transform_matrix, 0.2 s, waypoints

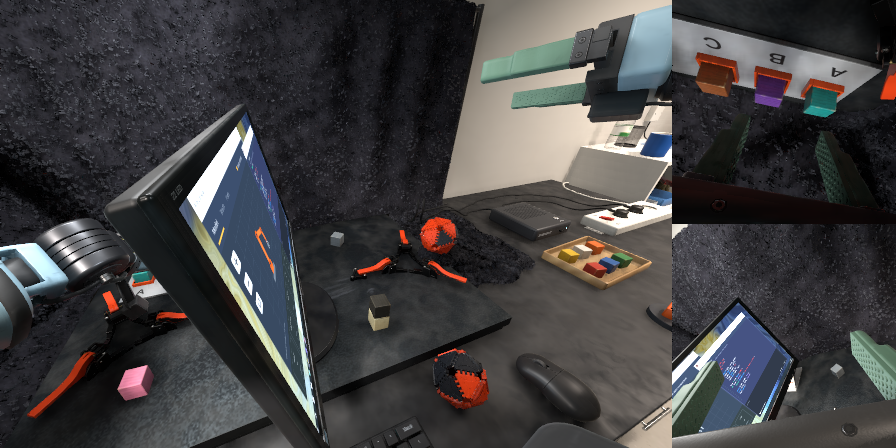R 429 -408 1183, 96 21 -17, 16 -95 -26, 110. L 791 68 865, 77 -12 -62, 17 99 1, 58. Base. Head -31 29. Camera 235 -46 1188, 75 -45 -48, -51 -86 0
right matrix: 0.219 0.159 0.963 0.429 -0.225 -0.952 0.209 -0.408 0.949 -0.262 -0.173 1.183; gripper: 0.110
left matrix: -0.614 0.168 0.771 0.791 0.114 0.986 -0.123 0.068 -0.781 0.013 -0.625 0.865; gripper: 0.058
base: 0.000 0.000 0.000
head: -0.536 0.506

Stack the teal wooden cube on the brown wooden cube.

right matrix: 0.219 0.159 0.963 0.429 -0.225 -0.952 0.209 -0.408 0.949 -0.262 -0.172 1.183
left matrix: -0.583 0.185 0.791 0.839 0.125 0.983 -0.137 0.099 -0.803 0.019 -0.596 0.858
